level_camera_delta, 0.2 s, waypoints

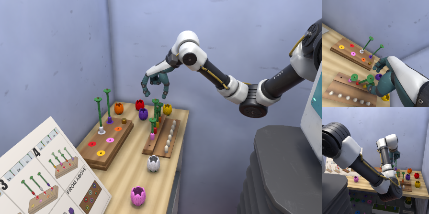R -10 394 826, 0 100 0, -94 0 33, 49, tips 15 15 124, 23 79 125, 6 79 125, -10 40 66, -22 39 59. Base. Camera 597, 1 48 88, 100 -3 0

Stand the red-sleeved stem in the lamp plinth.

R500507500500500500490t500506500i500495500m500495500r500500500l500500500 B500500500
